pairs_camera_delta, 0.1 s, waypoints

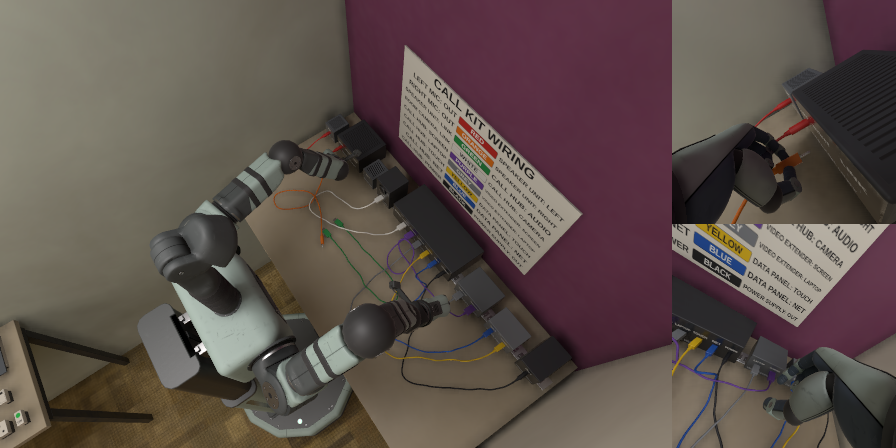R 260 217 1202, 5 20 98, 96 -27 1, 12, tips 12 22 104, 12 57 105, 6 37 62, -8 34 55. L 4 -226 1622, 35 18 92, 65 67 -37, 1, tips 14 -28 90, 16 -46 91, 6 -38 53, -8 -36 47. Base. Camera 1411, -9 -42 -91

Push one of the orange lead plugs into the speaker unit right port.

R: position x=+1 y=+1 z=+1 rotation rx=+0.1 ry=+0.0 rz=+0.2 grip=+1 thumb thumb_x=+0 thumb_y=+0 thumb_z=+0 index index_x=+0 index_y=+0 index_z=+0 middle middle_x=+0 middle_y=+0 middle_z=-1 ring ring_x=+0 ring_y=+0 ring_z=+0 | L: position x=+15 y=-10 z=+3 rotation rx=-0.3 ry=-0.6 rz=-0.4 grip=-1 thumb thumb_x=+3 thumb_y=-15 thumb_z=-8 index index_x=+3 index_y=+15 index_z=-10 middle middle_x=+0 middle_y=+0 middle_z=+0 ring ring_x=+0 ring_y=+0 ring_z=+1 | base forward=+0 left=+0 turn_left=+0.1
